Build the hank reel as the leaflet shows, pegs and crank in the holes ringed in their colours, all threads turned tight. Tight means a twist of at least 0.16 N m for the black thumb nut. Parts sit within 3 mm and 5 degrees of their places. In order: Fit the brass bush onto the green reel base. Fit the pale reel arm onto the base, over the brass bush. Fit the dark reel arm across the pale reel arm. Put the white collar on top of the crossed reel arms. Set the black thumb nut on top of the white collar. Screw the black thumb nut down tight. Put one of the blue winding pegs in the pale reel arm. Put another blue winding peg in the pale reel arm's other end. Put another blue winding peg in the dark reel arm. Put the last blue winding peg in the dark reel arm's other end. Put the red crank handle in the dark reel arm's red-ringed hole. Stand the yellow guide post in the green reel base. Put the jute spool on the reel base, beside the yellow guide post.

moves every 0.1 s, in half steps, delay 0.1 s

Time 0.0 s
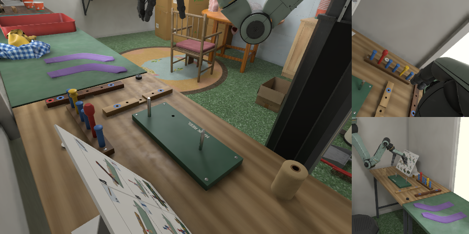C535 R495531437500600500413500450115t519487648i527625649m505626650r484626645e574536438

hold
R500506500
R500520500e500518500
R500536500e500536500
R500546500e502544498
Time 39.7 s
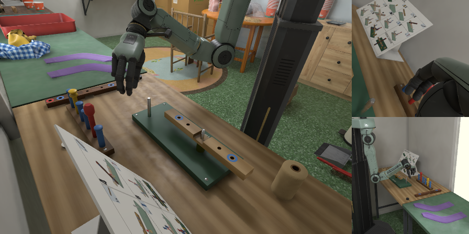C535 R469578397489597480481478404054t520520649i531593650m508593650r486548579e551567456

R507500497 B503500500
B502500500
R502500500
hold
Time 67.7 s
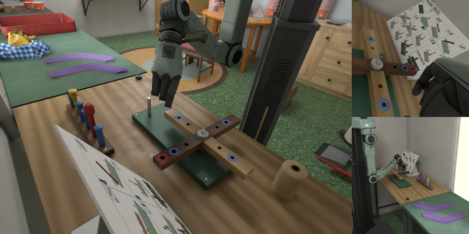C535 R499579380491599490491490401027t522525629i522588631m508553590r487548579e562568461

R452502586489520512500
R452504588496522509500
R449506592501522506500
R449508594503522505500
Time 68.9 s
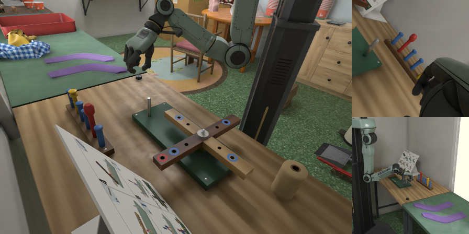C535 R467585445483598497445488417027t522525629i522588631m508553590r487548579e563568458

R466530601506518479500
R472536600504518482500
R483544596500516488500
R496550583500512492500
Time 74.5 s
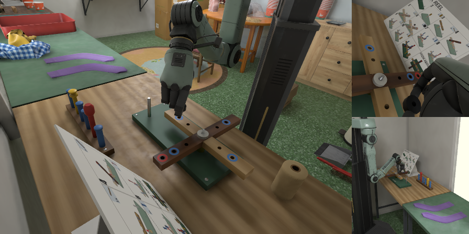C535 R510581367498600498484498401014t522533629i523578631m508554575r486552567e559568458

R565516442503492496500
R557510460
R537506479
R513504495498498498500
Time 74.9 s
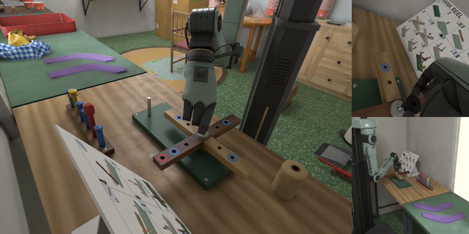C535 R524584356500600501489501401014t522533629i523578631m508554575r486552567e556567453

R500502500
hold
hold
R500500500501500504500
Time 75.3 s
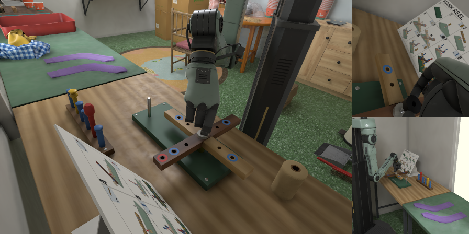C535 R524584355501600500490500401014t522533629i523578631m508554575r486552567e557567453

R500502502503500507500
R499506504503500505500
R500510502502500502500
R500516500
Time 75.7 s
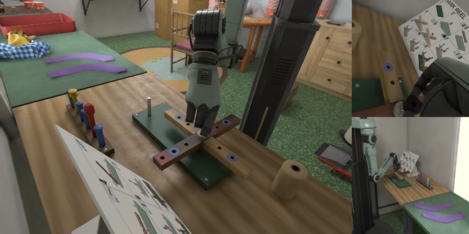C535 R524585356497600502490502401014t522533629i523578631m508554575r486552567e557567454

R500522500
R500516500
hold
hold
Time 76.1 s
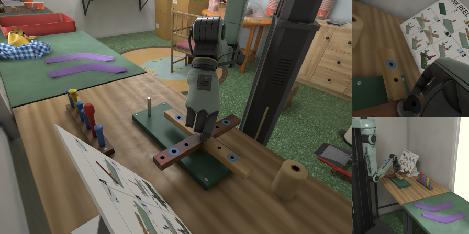C535 R524588356497600502490502401014t522533629i523578631m508554575r486552567e558568455

Rt501509497
Rt500502499i500499499m500500502r500500502
Rt500497500i500505500m500500503r500499503
Rt497497500i503504500m500500504r500499503
Rt491499500i508501500r500499502
Rt486502500i513497500m500500502r500500502
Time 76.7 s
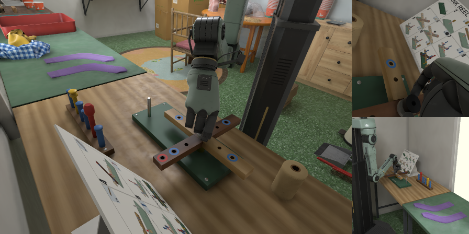C535 R524589356497600502489502401018t521531629i525582631m508554579r487551570e558568455

Rt485505500i513494500m500499502r500500502
Rt491505500i508494500
Rt500508499i501492499m500500502r500500501
Rt506510498i495490497r500500501
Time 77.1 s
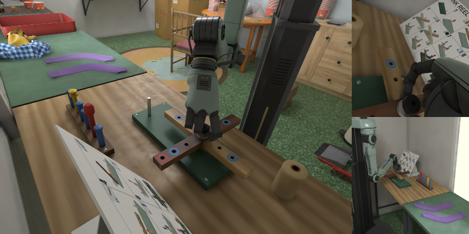C535 R524589356497600502490502401010t505536629i539576631m508553581r486551573e558568455

Rt507510498i494490497
Rt507506499i494492497m500500501
Rt508506498i494493496r500500501
Rt509505497i494493496
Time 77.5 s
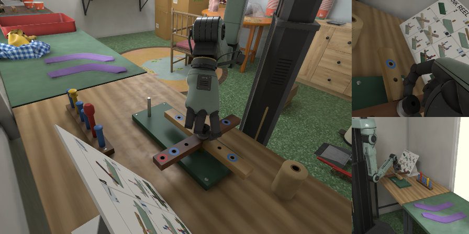C535 R524588356497600502490501401006t508538629i536574631m508553583r486551574e558567455

Rt510505497i493494496
Rt511506497i493494496
Rt511506497i493493496
Rt510506497i494492496
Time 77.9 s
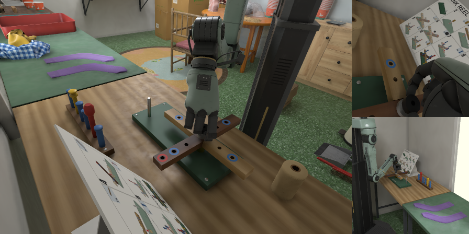C535 R524588356497600502490501401011t516536630i529578632m508553583r486551574e558568455

Rt508507496i495491496
Rt507508496m500500501
Rt502498499i499501499
Rt500497499i500504499
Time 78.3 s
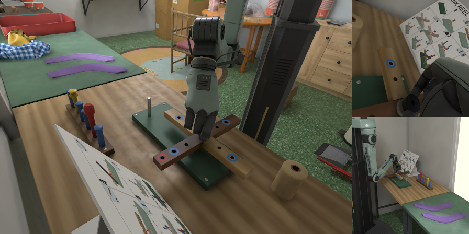C535 R524589356497600502490502401013t523534629i523579631m508553583r486551574e558568455

Rt499497499i502504499
R502500500t494499500i506501500
Rt488501500i512498500
Rt485504500i514494500
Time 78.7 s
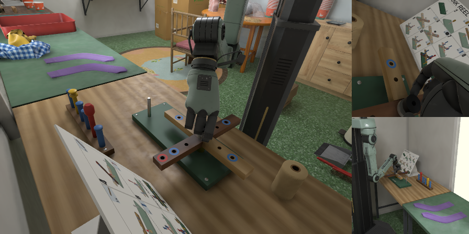C535 R524589356497600502490502401018t519531629i527582631m508553584r486551574e558568455

Rt488505500i510494500
Rt496507500i503493499
Rt503509499i496491498
Rt507510498i494490497
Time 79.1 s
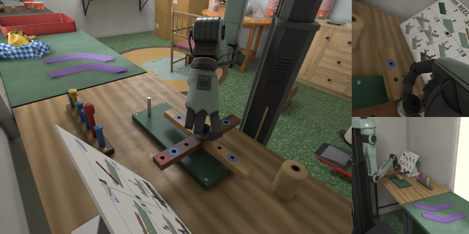C535 R524589356497600502490502401007t506537629i539574630m508553584r486551574e558568455

Rt508507498
Ri495493497
Rt508505498i494494497
Rt509505497i493494496
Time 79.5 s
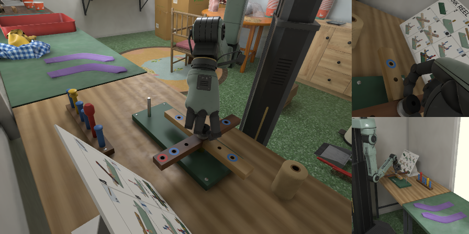C535 R524589356497600502490501401006t509539629i537574631m508553584r486551574e558568455

Rt510505497i493494496
Rt510506497i493493496
Rt511506496i494492496
Rt510507496i495491496
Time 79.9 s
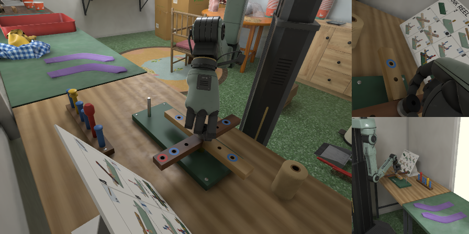C535 R524588356497600502490501401011t516536630i529578631m508553584r486551574e558568455

hold
Rt503498499i498499499r500499501
Rt501497499i499502499
Rt501497499i500504499
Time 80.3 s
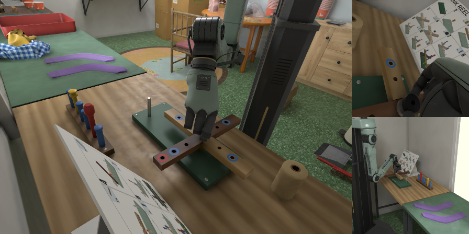C535 R524589356497600502490501401015t522533629i524580631m508553584r486550575e558568455

Rt497498500i504502500
Rt490500500i509499500
Rt485503500i513496500
Rt486505500i512494500
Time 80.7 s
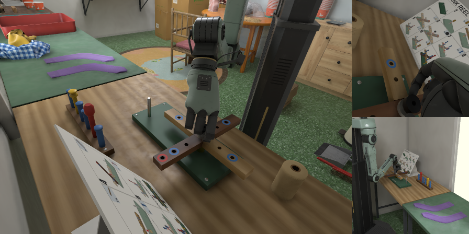C535 R524589356497600502490502401017t516531629i530581631m508553584r486550575e558568455

Rt493506500i506493500
Rt501508499i500492498
Rt506510498i495490497
Rt508508499i494491497
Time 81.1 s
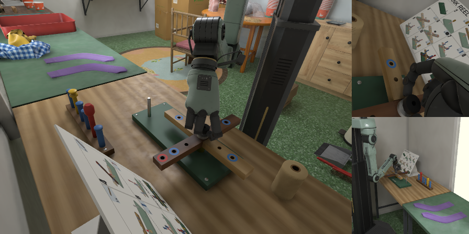C535 R524589356497600502490502401006t507539628i539573630m508553584r486550575e558568455

hold
Rt508505498i494493497
Rt509505497i494494496
Rt510505497i493494496
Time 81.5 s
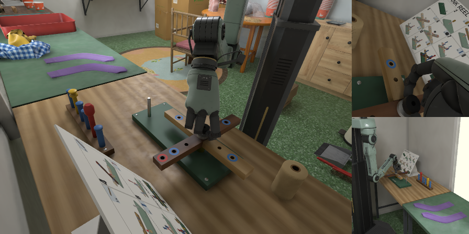C535 R524588356497600502490501401007t510538629i536574631m508553584r486550575e558568455

Rt510506497i493494496
Rt510506497i493493496
Rt509506496i494492496
Rt508507496i496491496
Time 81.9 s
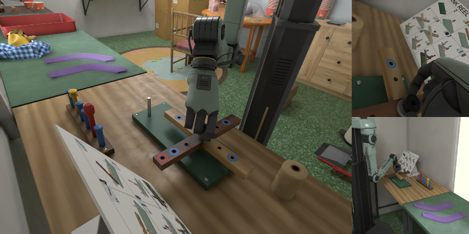C535 R524589356497600502490501401012t518535630i527578632m508553584r486550575e558568455

Rt503498499i497499499
Rt502498499i499501499
Rt501497499i500504499
Rt499498499i502503499
